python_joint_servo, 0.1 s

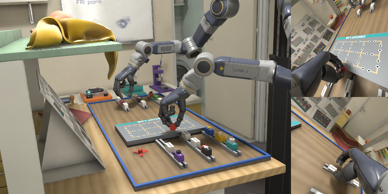R joints 70 50 -83 85 41 -56 15, 546 -338 86, 0 0 -100, 100 0 0, 26, tips 15 26 125, 24 68 126, 6 67 125, -10 40 66, -22 39 59. L joints 54 38 -83 95 43 -61 -9, 490 110 72, 1 0 -100, -75 66 0, 12, tips 15 -34 124, 23 -62 125, 6 -61 125, -10 -41 57, -21 -41 52. Torso joints 639. Base. Camera 881 1039 424, -29 -92 -24, -95 32 -6
right.servo_j([1.217, 0.877, -1.451, 1.492, 0.714, -0.979, 0.263])
right.gripper.move(0.026)
right.move_thumb(0.015, 0.026, 0.125)
right.move_index(0.024, 0.068, 0.126)
right.move_middle(0.006, 0.067, 0.125)
right.move_ring(-0.010, 0.040, 0.066)
right.move_little(-0.022, 0.039, 0.059)
left.servo_j([0.940, 0.656, -1.449, 1.652, 0.743, -1.064, -0.155])
left.gripper.move(0.012)
left.move_thumb(0.015, -0.034, 0.124)
left.move_index(0.023, -0.062, 0.125)
left.move_middle(0.006, -0.061, 0.125)
left.move_ring(-0.010, -0.041, 0.057)
left.move_little(-0.021, -0.041, 0.052)
torso.move(0.639)
base.move(0.000, 0.000, 0.000)

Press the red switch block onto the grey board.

right.move_index(0.024, 0.068, 0.125)
right.move_little(-0.021, 0.039, 0.059)
left.servo_j([0.945, 0.722, -1.494, 1.634, 1.000, -1.079, -0.477])
left.gripper.move(0.000)
left.move_thumb(0.017, -0.055, 0.116)
left.move_index(0.022, -0.050, 0.121)
left.move_middle(0.006, -0.051, 0.121)
left.move_ring(-0.010, -0.043, 0.056)
